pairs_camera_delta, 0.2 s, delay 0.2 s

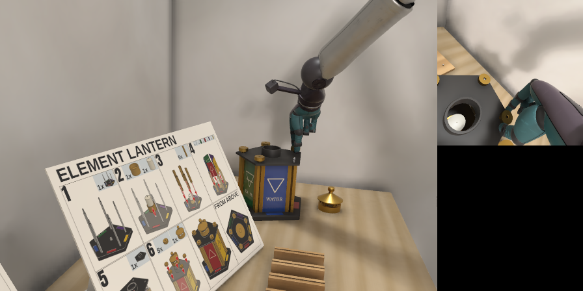R 209 1 1123, -3 96 26, 1 -26 97, 13, tips 15 24 125, 16 60 127, 7 45 71, -10 42 64, -21 41 57. Base. Camera 1255, 3 -96 -26

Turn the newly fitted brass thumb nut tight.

position x=+0 y=+0 z=+0 grip=+4 thumb thumb_x=-11 thumb_y=-2 thumb_z=+0 index index_x=+10 index_y=+2 index_z=+0 middle middle_x=+0 middle_y=+0 middle_z=-1 ring ring_x=+0 ring_y=+0 ring_z=+0 little little_x=+0 little_y=+0 little_z=+0
